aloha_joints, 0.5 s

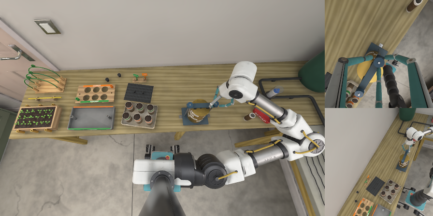R joints 116 75 -82 134 117 -107 -120, 388 -312 233, 0 0 -100, -100 -7 0, 42, tips 0 -28 199, 24 13 199, -24 14 199. Torso joints 336. Base. Camera 72 -8 961, 36 1 -93, 2 -100 -1
[2.030, 1.304, -1.428, 2.343, 2.035, -1.876, -2.091, 0.24, 0.000, -0.028, 0.199, 0.024, 0.013, 0.199, -0.024, 0.014, 0.199, 0.336, 0.000, 0.000, 0.000]

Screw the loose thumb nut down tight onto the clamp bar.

[1.978, 1.303, -1.372, 2.344, 2.033, -1.887, -2.911, 0.24, 0.000, -0.028, 0.199, 0.024, 0.013, 0.199, -0.024, 0.014, 0.199, 0.337, 0.000, 0.000, 0.000]
